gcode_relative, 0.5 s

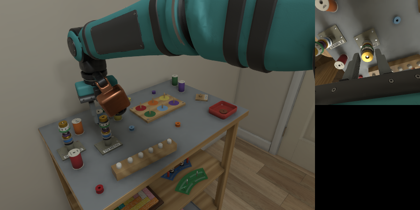R 700 0 117, 0 0 -100, -23 -97 0, 34. Camera 183 214 456, 66 -56 -50, -66 -75 -3

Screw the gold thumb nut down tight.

G91 G1 X-0.3 Y0.1 Z0.3 A0.0 B0.1 C-7.2 S17.4
